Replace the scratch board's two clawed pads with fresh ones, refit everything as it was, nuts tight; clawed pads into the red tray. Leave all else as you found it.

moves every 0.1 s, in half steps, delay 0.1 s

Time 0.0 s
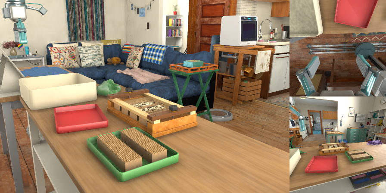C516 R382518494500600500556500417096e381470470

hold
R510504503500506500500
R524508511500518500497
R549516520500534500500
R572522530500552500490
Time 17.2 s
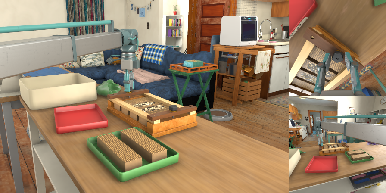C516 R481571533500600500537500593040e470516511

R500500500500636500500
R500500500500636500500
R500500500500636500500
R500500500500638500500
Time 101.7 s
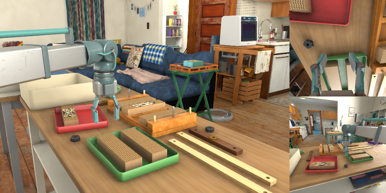C516 R469578451500600500588500547062e455522430

R615508401498492499500
R610508407498492499500
R599506415500492500500
R579506434
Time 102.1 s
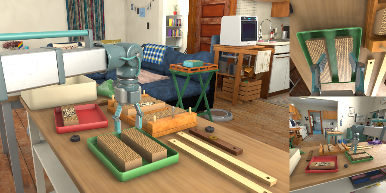C516 R490580433499600500585500552062e473523415

R555504453499496497500
R530502473
R513500489
R503500499500500500500
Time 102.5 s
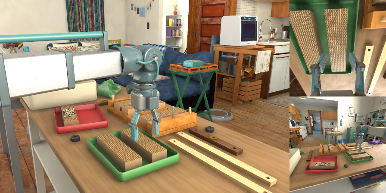C516 R501581424500600500584500555062e482524407

hold
hold
R491512513
R482526524
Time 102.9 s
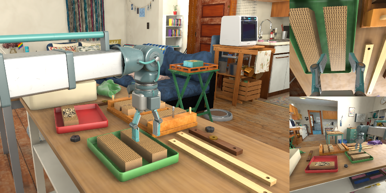C516 R502581424500600500584500555062e483524407

R480536528
R484536521
R492526511
hold
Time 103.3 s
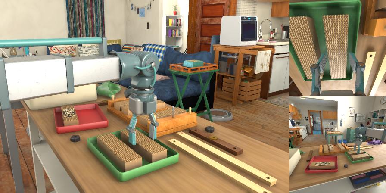C516 R499586428500600500584500555062e480529411

hold
R500500500500500500487
hold
hold
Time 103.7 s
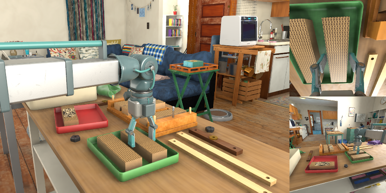C516 R498587428500600500584500555062e480530411

hold
hold
hold
R500484500500500500497
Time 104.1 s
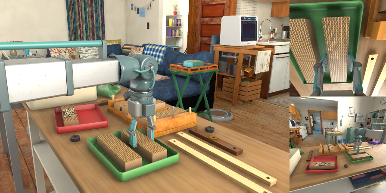C516 R498587428500600500584500555051e480530411

R500466500
R500448500
R500440504500504500500
R502432522500516500500
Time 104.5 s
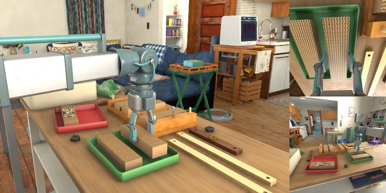C516 R498581428500600500584500555050e480526411

R503426545500532500500
R503434570500550500500
R505450587500564500500
R506468597500572500500
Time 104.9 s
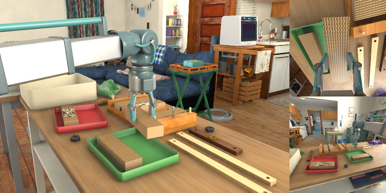C516 R499568439500600500595500531050e481514421

R506480601500574500500
R506488601500576500500
R505494603500576500500
R505500603500576500500
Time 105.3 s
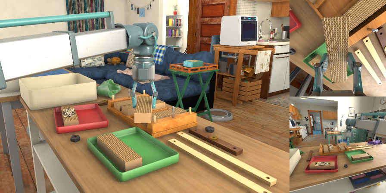C516 R500565457500600500599500485050e483511438

R505504603502576501500
R506508601502576501500
R506510601502574501500
R506514594500570500500
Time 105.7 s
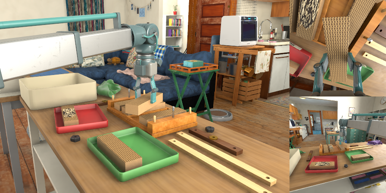C516 R501566472500600500585500448050e485511451

R505516587500564500500
R503516565500550500500
R503514545500536500500
R501508523
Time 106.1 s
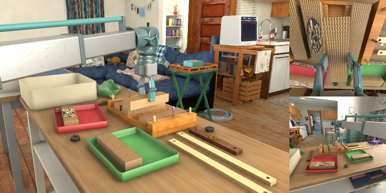C516 R502569487500600499561500421050e487513466

R500504512
R501502503503502499500
R500500500
hold
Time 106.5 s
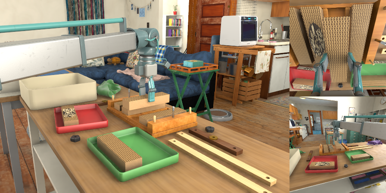C516 R502570489500600500556500417050e487514469

R502500501
R518506512
R537514525
R540534526
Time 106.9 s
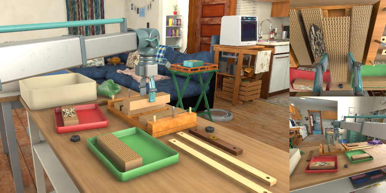C516 R503570490500600501556500417050e488515469

R530550521
R515556510
R507552504
R503542499
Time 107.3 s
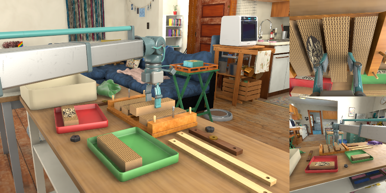C516 R508579493500600500556500417050e493521473

R500532500
R498518499
hold
hold
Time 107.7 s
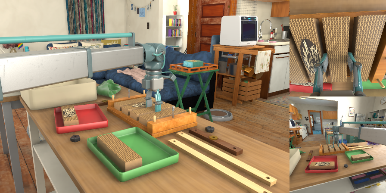C516 R508584493500600501556500417051e493527473

hold
hold
R500502500500500500504
hold
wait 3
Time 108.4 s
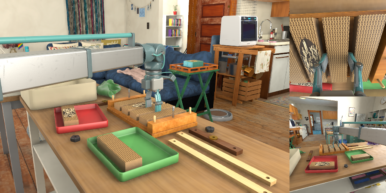C516 R508584493500600500556500417055e493527473

hold
R500482500
R499464502
R489446508
R474442518
